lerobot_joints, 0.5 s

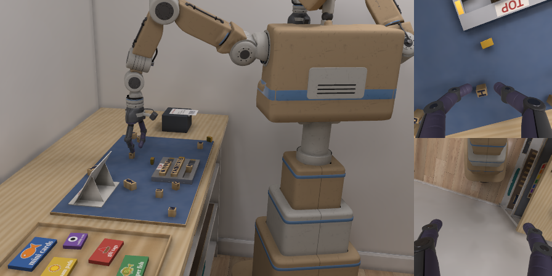R joints 149 -13 -119 77 -59 65 92, 346 -12 351, 0 0 -100, 0 100 0, 126, tips 0 -74 146, 0 74 147. L joints 16 124 -89 108 -17 16 55, 40 642 59, 0 0 -100, -86 51 0, 34, tips 0 25 146, 0 -25 146. Torso joints 493. Base. Camera -1419 588 629, 93 -12 -35, -12 -99 2
{"right_j1.pos": 149.4, "right_j2.pos": -12.7, "right_j3.pos": -119.4, "right_j4.pos": 76.7, "right_j5.pos": -59.3, "right_j6.pos": 64.5, "right_j7.pos": 92.3, "right_grip.pos": 100, "right_thumb_x.pos": 0.0, "right_thumb_y.pos": -74.4, "right_thumb_z.pos": 146.1, "right_index_x.pos": 0.0, "right_index_y.pos": 73.7, "right_index_z.pos": 146.7, "left_j1.pos": 16.5, "left_j2.pos": 123.8, "left_j3.pos": -89.1, "left_j4.pos": 107.7, "left_j5.pos": -16.5, "left_j6.pos": 15.5, "left_j7.pos": 55.0, "left_grip.pos": 27, "left_thumb_x.pos": 0.0, "left_thumb_y.pos": 25.4, "left_thumb_z.pos": 146.4, "left_index_x.pos": 0.0, "left_index_y.pos": -25.1, "left_index_z.pos": 146.4, "t1.pos": 492.7, "forward.pos": 0.0, "left.pos": 0.0, "turn_left.pos": 0.0}

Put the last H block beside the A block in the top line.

{"right_j1.pos": 149.4, "right_j2.pos": -12.7, "right_j3.pos": -119.4, "right_j4.pos": 76.7, "right_j5.pos": -59.3, "right_j6.pos": 64.6, "right_j7.pos": 92.3, "right_grip.pos": 100, "right_thumb_x.pos": 0.0, "right_thumb_y.pos": -74.4, "right_thumb_z.pos": 146.1, "right_index_x.pos": 0.0, "right_index_y.pos": 73.6, "right_index_z.pos": 146.8, "left_j1.pos": 17.3, "left_j2.pos": 121.1, "left_j3.pos": -85.6, "left_j4.pos": 102.6, "left_j5.pos": -20.9, "left_j6.pos": 17.8, "left_j7.pos": 66.8, "left_grip.pos": 27, "left_thumb_x.pos": 0.0, "left_thumb_y.pos": 25.8, "left_thumb_z.pos": 146.4, "left_index_x.pos": 0.0, "left_index_y.pos": -25.7, "left_index_z.pos": 146.5, "t1.pos": 492.7, "forward.pos": 0.2, "left.pos": 0.0, "turn_left.pos": 0.0}
